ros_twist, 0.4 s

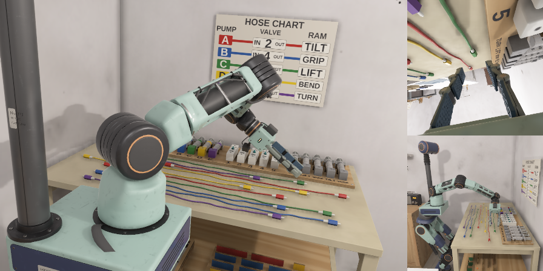R 600 -315 859, -7 -81 -58, 100 -7 -1, 50. Camera -521 -281 1295, 92 24 -31, 28 -96 7

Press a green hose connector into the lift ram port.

twist: {linear: {x: 0.002, y: -0.004, z: -0.010}, angular: {x: -0.01, y: 0.00, z: 0.01}}
gripper: {position: 0.050}
